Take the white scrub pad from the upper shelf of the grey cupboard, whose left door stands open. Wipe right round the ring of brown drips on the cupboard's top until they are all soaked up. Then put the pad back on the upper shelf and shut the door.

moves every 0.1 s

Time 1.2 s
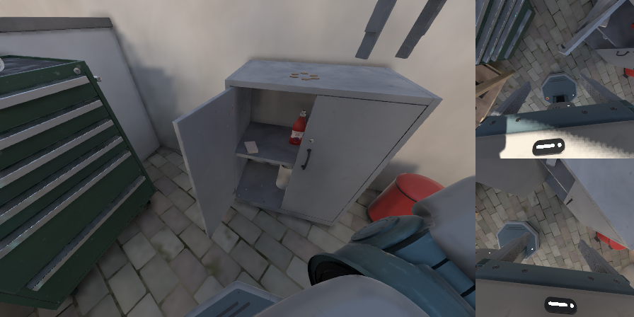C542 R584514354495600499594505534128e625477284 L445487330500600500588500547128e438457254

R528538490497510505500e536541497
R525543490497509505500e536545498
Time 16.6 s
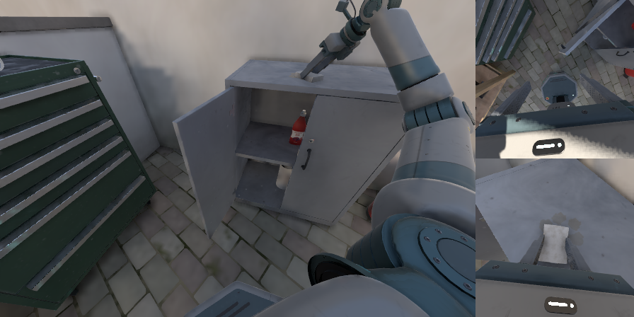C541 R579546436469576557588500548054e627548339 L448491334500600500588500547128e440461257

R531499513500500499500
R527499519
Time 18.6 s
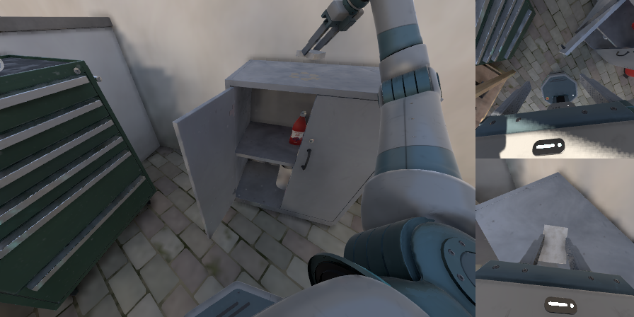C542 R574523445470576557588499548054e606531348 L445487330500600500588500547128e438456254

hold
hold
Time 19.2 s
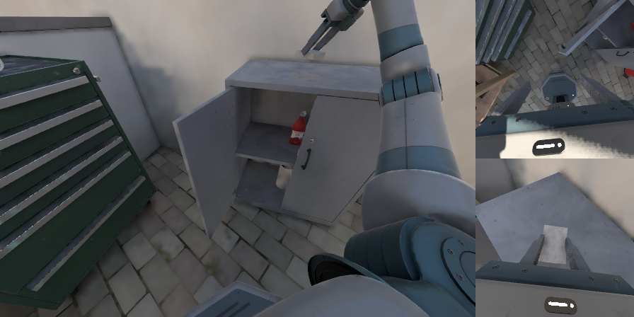C542 R573523442470577557588499548054e607532347 L445487330500600500588500547128e438456253

R467497451e519512489
R461498443e518511489
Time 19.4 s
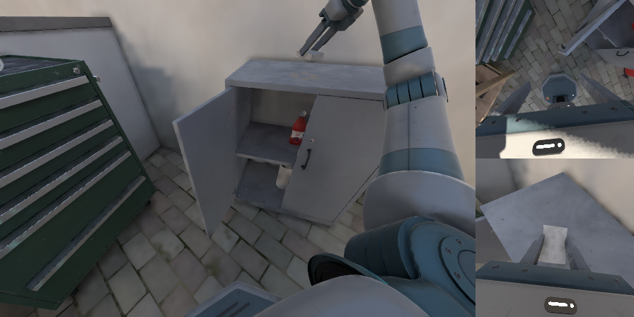C541 R572526439470576558588499547054e613538348 L448491334500600500588500547128e440461257

R458499439e515509491
R457499438e511506493
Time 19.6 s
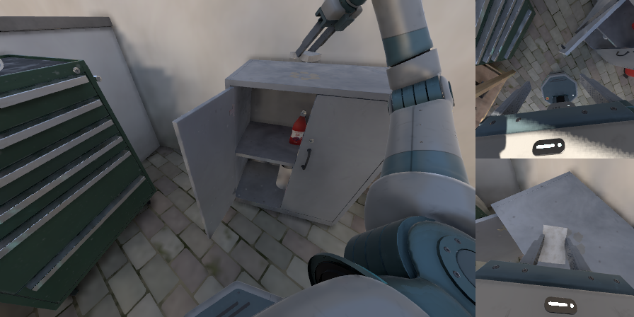C541 R565526430470576558588499547054e616539346 L448491334500600500588500547128e440460257

R457500437
R457504438
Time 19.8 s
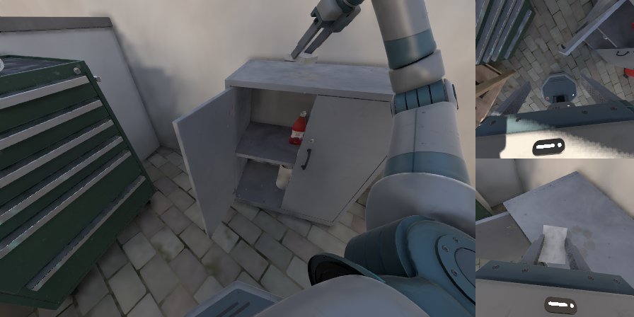C542 R555522417470576558588499547054e615536343 L445487330500600500588500547128e438456254

R457510440498500500500
R457521445498502500500
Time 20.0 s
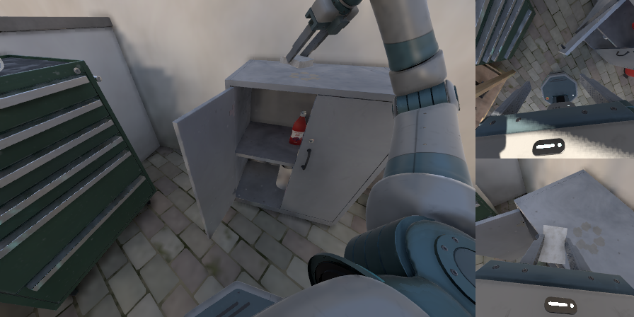C541 R552527411471576558588499547054e618541345 L448491334500600500588500547128e440461257

R458533452499503501500
R463546463499505501500
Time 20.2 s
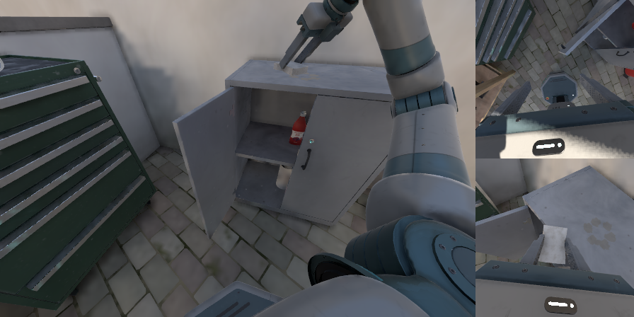C541 R545531404472576558589499545054e618542345 L448491334500600500588500547128e440461258

R469557474499506501500
R475564485499507500500e508520496
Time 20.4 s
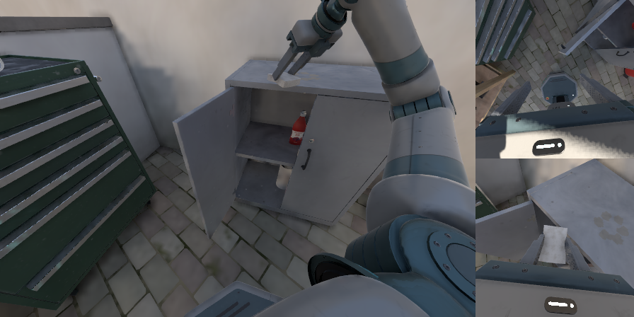C541 R540540399473576559591499542054e619545345 L448491334500600500588500547128e440461258

R480569494499507500500
R483571499499507500500
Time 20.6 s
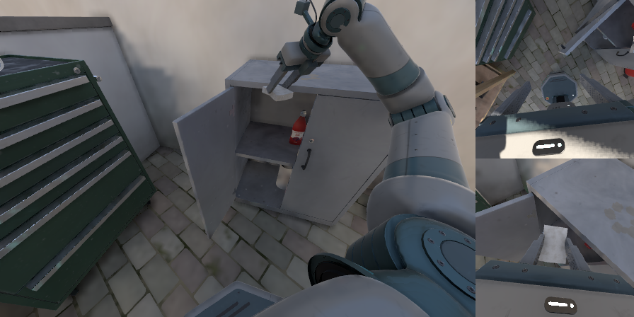C541 R537550398476576560593499538054e620548344 L448491334500600500588500547128e440461258

R484571502499507501500
R485571502499508501500
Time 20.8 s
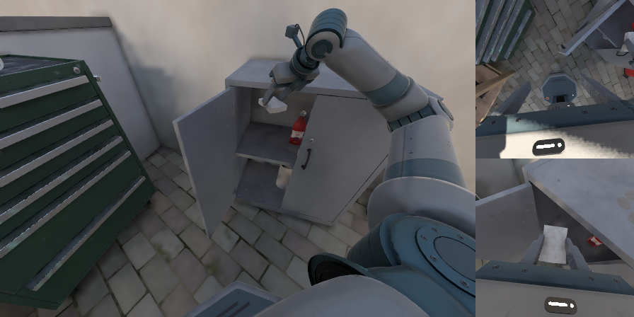C541 R534562399479576561594499534054e621551344 L448491334500600500588500547128e441461258

R486571503500508500500
R486571503500508500500
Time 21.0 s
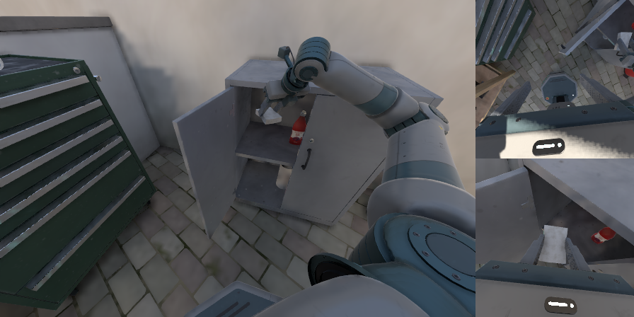C541 R532573399481577562596500530054e621555344 L448490334500600500588500547128e440461258

R486571504500508500500
R487570508500507500500e491525505
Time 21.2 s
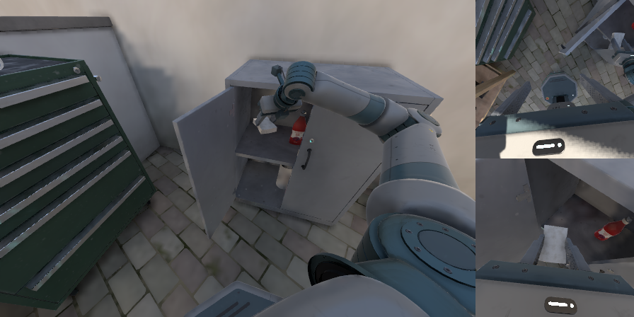C541 R530584400484577562597500525054e620559345 L448491334500600500588500547128e441461258

R488569513500507500500
R490567521500506500500
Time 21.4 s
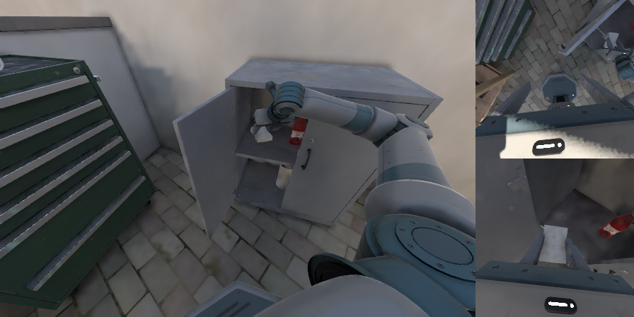C541 R528596402487577563598500521054e618563346 L448491334500600500588500547128e440460258

R493564528500506500500
R495560536
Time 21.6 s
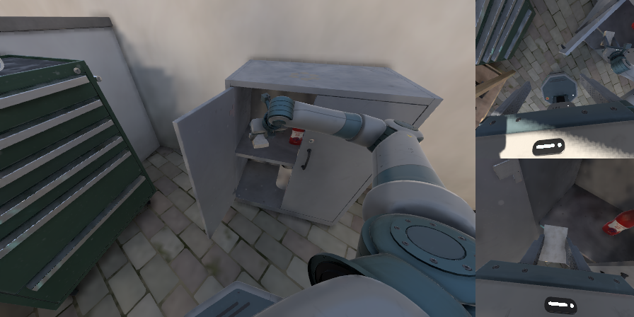C541 R526607406489577563598500518054e616568347 L448491334500600500588500547128e440461257

R498555544500503500500
R500549551
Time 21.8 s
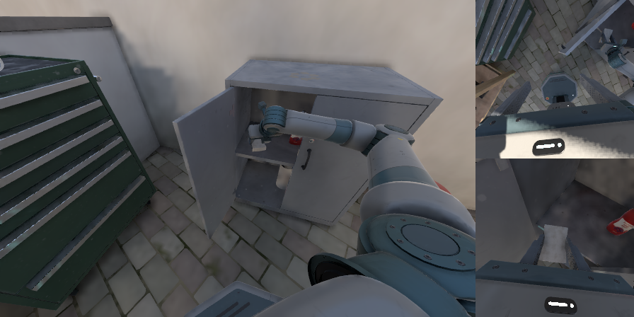C541 R526616413490577563599500516054e614572348 L448491334500600500588500547128e440460257

R503544557e486516506
R504540560501501501500e483513508
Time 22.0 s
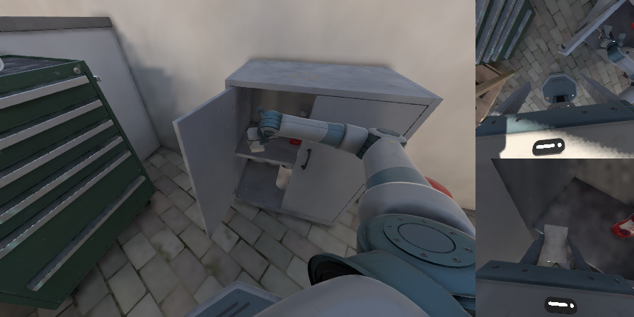C541 R526624421490577563599500515054e611575348 L448491334500600500588500547128e440460257

R505537561e480514509
R504536557
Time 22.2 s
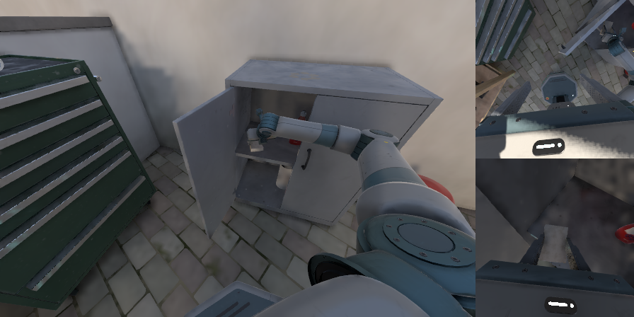C541 R527630431490577563599500515054e609577350 L448491334500600500588500547128e441460257

R503536550501500500500
R500536539
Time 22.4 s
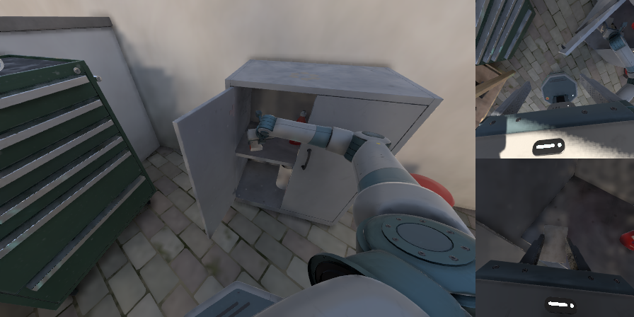C541 R527636439490577563599500515054e605580351 L448491334500600500588500547128e441460257

R498534529
R496530519
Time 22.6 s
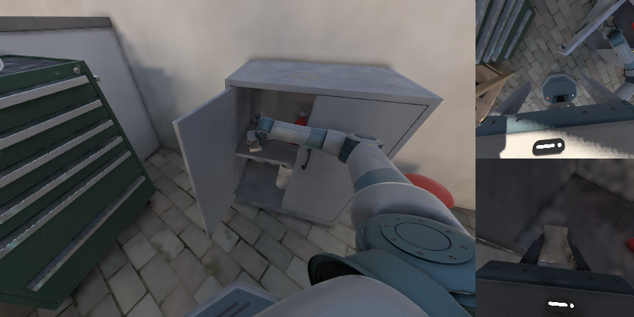C541 R527642445491577563599500515054e602582352 L448491334500600500588500547128e441460257

R495525512501500500529
R497516507
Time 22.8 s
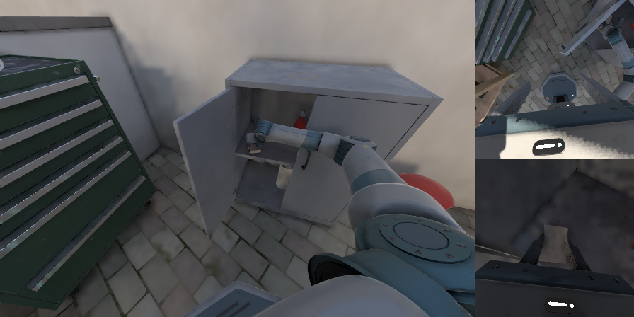C541 R527647447491577563599500515065e600585353 L448491334500600500588500547128e441460257

hold
hold
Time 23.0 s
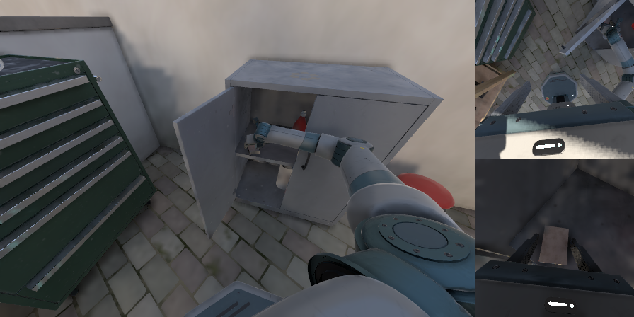C541 R526649448491577563599500515083e599586353 L448491334500600500588500547128e441460257

hold
hold
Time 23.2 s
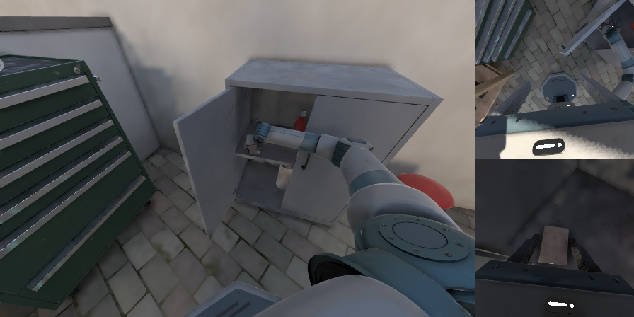C541 R526649448491577563599500515083e599586353 L448491334500600500588500547128e441460257

R502488493 L491500494
R505477485 L482500489e479498492
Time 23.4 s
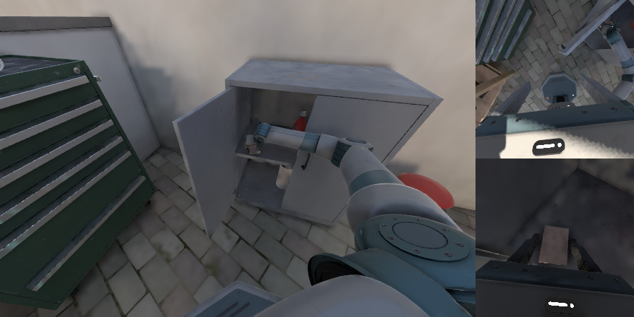C541 R526649448490577563599500515083e599586353 L448491334500600500588500547128e440460257

R508463474 L472499483e466497487
R507454463 L465498479e456499485
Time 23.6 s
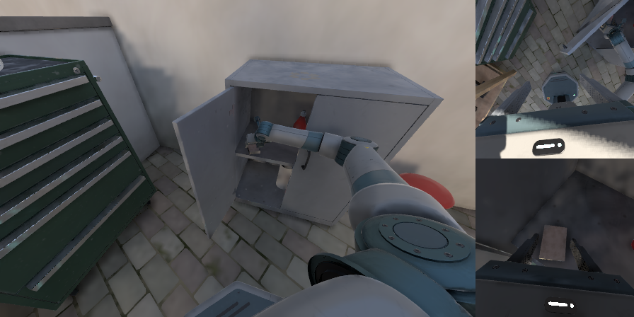C541 R527644444490577563599500515083e602584352 L444491331500600500588500547128e436459254

R504451454 L461499478e452501485
R500451447 L460500478e450504485
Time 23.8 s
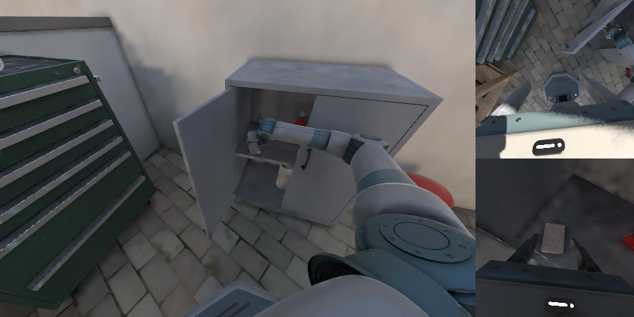C542 R525633435490577564599500515083e604576347 L436487325500600500588500547128e426455248

R496452443 L460500478e450507487
R494453441500500500497 L461500478e456508487
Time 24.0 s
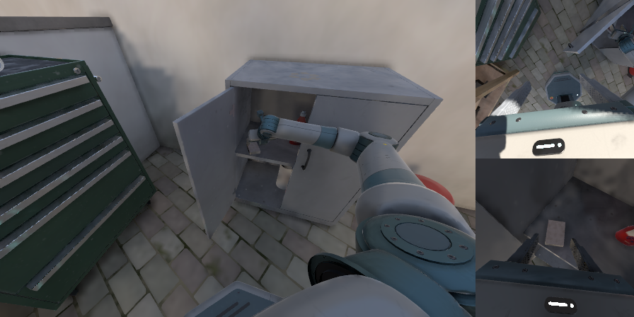C542 R525625426490576564599500515083e608573346 L429487322500600500588500547128e418456245

R492453441499500500500 L465499480
R490452442499500499495e506481501 L472499483
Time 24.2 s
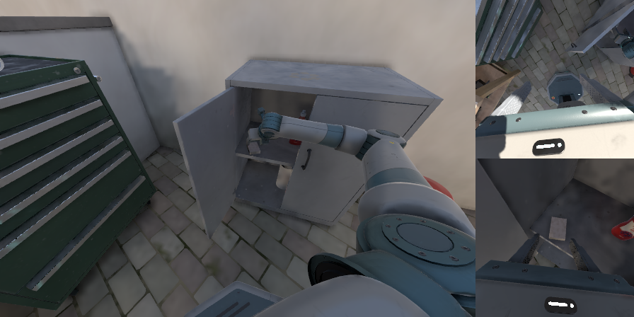C541 R527622420490576564599500515080e613575348 L426491322500600500588500547128e414461246

R487450444498500499500 L482499489
R485448447497499499491
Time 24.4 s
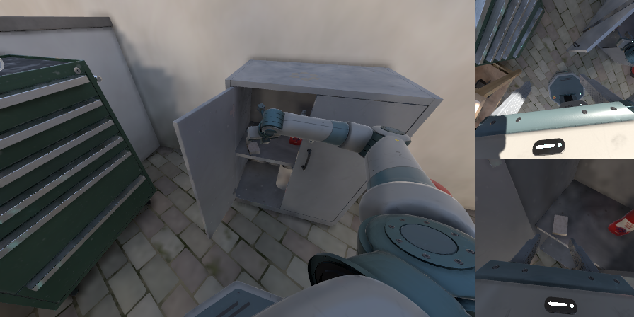C541 R525615412490577563599500515075e613572348 L423491320500600500588500547128e411461244

R481446450497499499500
R478444453496499499489
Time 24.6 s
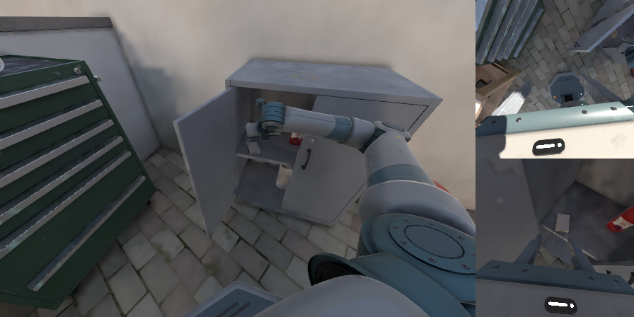C542 R520603401490578562599500516066e609565347 L419487316500600500588500547128e408457241

R475443456495499499500
R473441459495498499487e460475524
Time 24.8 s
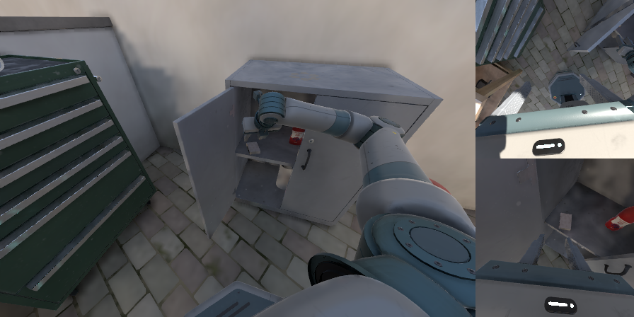C542 R516594394490579561599500516055e604562350 L419487316500600500588500547128e408457240

R471441461495498499500e461459523
R469440462495498498488e462444520 Le500501502
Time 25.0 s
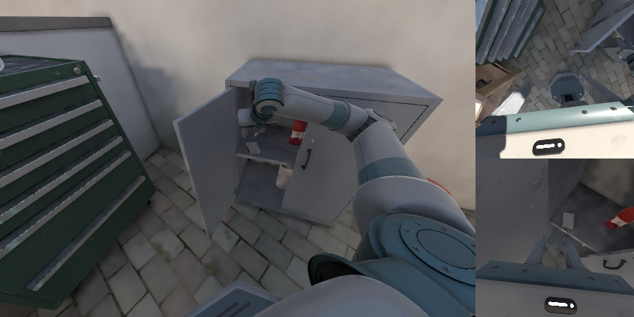C542 R511585388489581558598501517042e599558354 L419487316500600500588500547128e408457240

R469440463494498498500e463432516
R469440463494498498488e465423509
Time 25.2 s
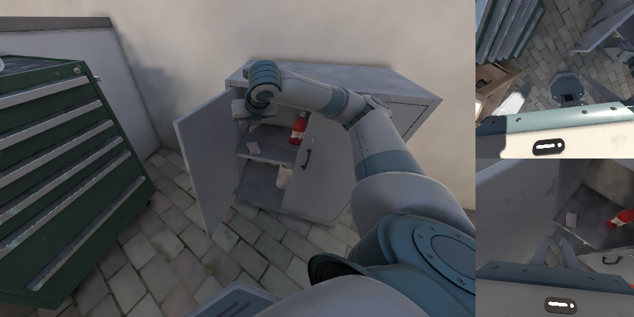C542 R507576382489582556598500519030e593548357 L419487316500600500588500547128e408457240

R469440464494498499500e468421502
R469440464494498499491e470418495
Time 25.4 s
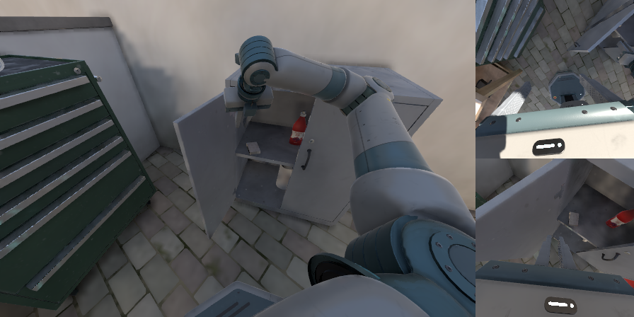C542 R502567376489584553598500520018e588535358 L419487316500600500588500547128e408457240

R465441468494498499500e468417489
R460443473495498499493e464420485
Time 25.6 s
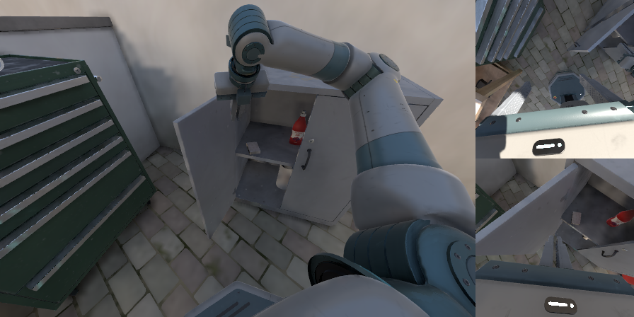C542 R497558371489586550598500521007e583522357 L419487316500600500588500547128e408457240

R452449483496499499500e455435488
R445456494497499499500e447452492
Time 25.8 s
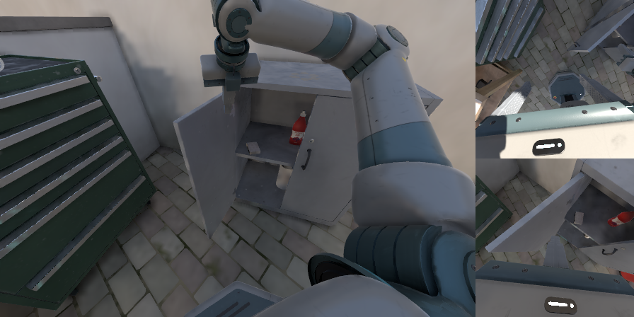C542 R490549368490587548598500521000e577510354 L419487316500600500588500547128e408457241

R438466506
R435475517
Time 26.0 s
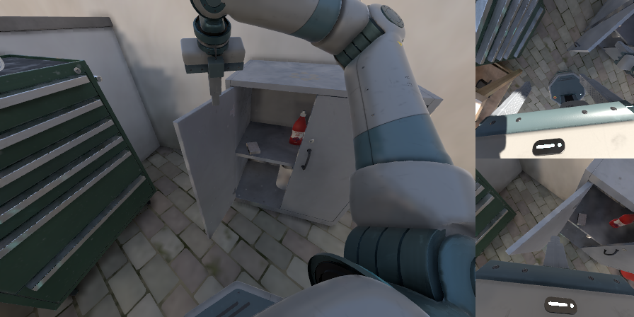C541 R483547372490588547598499521000e570508357 L422491320500600500588500547128e411461245

R434482524
R436490528500500501500 L500499498
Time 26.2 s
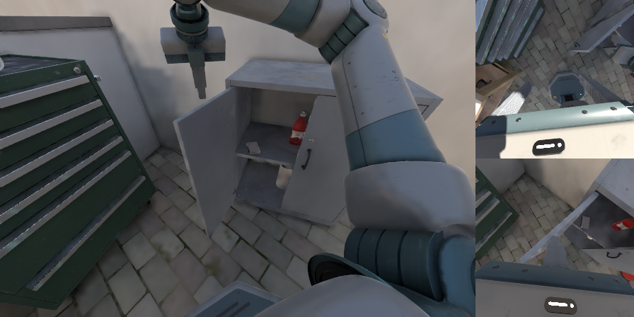C541 R473544375491588546598499521000e560505357 L422491320500600500588500547128e411461244

R443506526
R454523523
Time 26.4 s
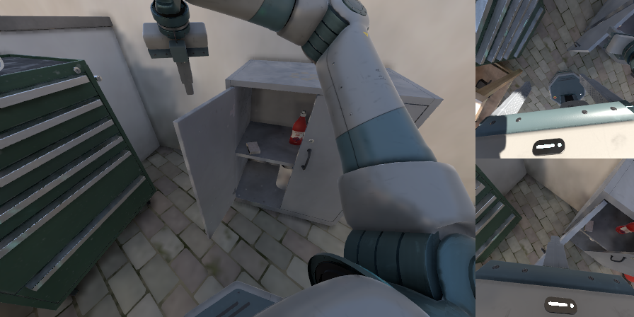C541 R463543380491589545598500521000e551505357 L422491320500600500588500547128e411461244

R469538515e476519508
R484547509
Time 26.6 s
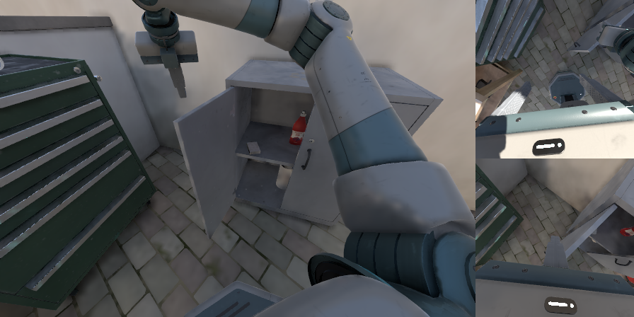C541 R457549383491589545598499521000e546508358 L422491320500600500588500547128e411461244

R493546504
R498539501
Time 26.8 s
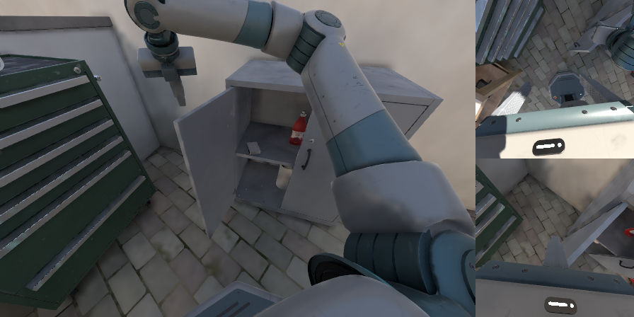C541 R456556384490588546598500521000e545512359 L422491320500600500588500547128e411461244

R500526500
hold
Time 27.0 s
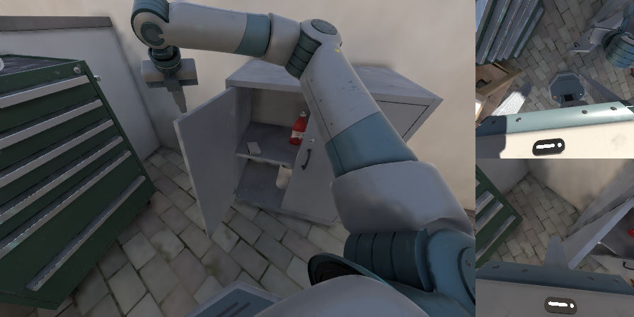C541 R455562384490588546598500521000e546514361 L422491320500600500588500547128e411461244

hold
hold
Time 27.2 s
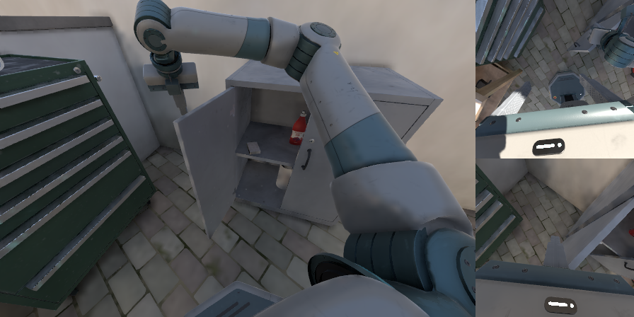C541 R455563384490588546598500521000e546515361 L422491320500600500588500547128e411461244

hold
R500499499
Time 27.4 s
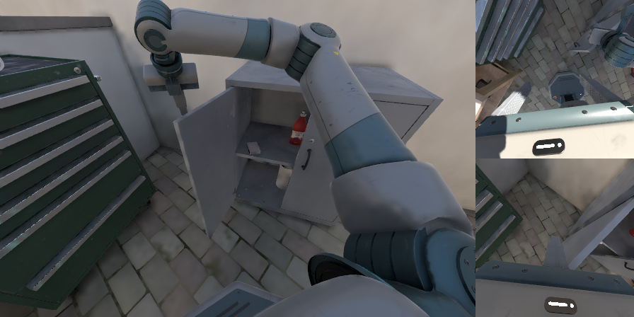C541 R456563384490588546598500521000e546515361 L422491320500600500588500547128e411461244

hold
hold
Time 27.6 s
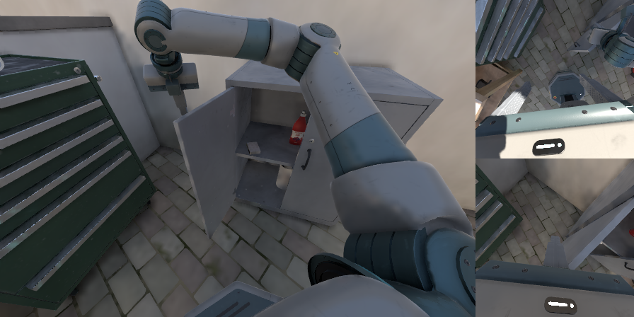C541 R455563384490588546598500521000e546515361 L422491320500600500588500547128e411461244

L501499498
hold
